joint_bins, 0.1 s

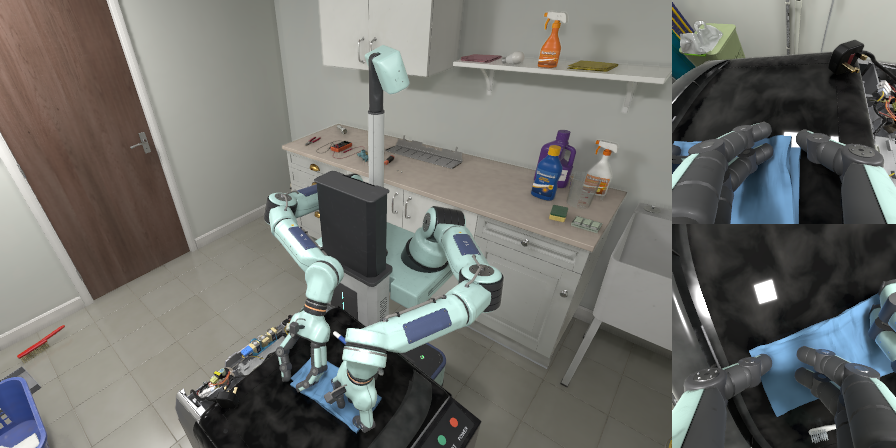R joints -42 -66 104 66 34 112 52, -580 -356 982, 1 19 -98, 31 93 18, 30, tips 0 -27 177, 15 26 178, -15 26 178. L joints 7 -77 120 75 86 81 -4, -625 -201 1009, -61 -14 -78, -22 97 -1, 30, tips 0 27 177, 15 -26 178, -15 -25 178. Torso joints 541. Camera -961 -733 1869, 59 60 -54, 69 -73 -6

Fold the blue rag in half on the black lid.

128 128 128 128 128 128 128 55 128 128 128 128 128 128 128 128 128 128 128 128 128 128 128 128 48 128 128 128 128 129 128 128 129 127 128
